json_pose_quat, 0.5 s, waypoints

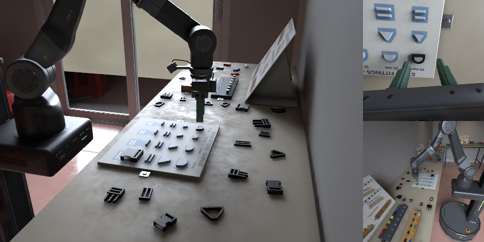R 556 105 55, 0 0 -100, -13 99 0, 49. Base. Camera 737 -823 457, -23 88 -41, 97 25 0
{"arm": {"position": [0.556, 0.105, 0.055], "rotation": [0.001, -0.067, 0.998, 0.001], "gripper": 0.049}, "base": [0.000, 0.000, 0.000]}

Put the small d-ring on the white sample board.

{"arm": {"position": [0.576, 0.186, 0.067], "rotation": [0.000, -0.520, 0.854, 0.001]}}
